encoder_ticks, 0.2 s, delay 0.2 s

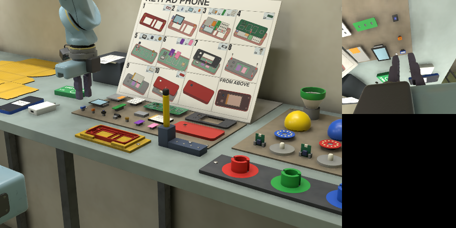R joints 7 36 20 114 -31 40 107, 518 67 48, -1 0 -100, -100 0 1, 18. Torso joints 524. Base. Camera -332 -830 421, 76 56 -34, 59 -81 -2
2122,2455,2274,3344,1695,2498,3269,18,524,0,0,2048

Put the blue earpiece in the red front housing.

2118,2461,2269,3347,1694,2487,3275,18,524,0,0,2048
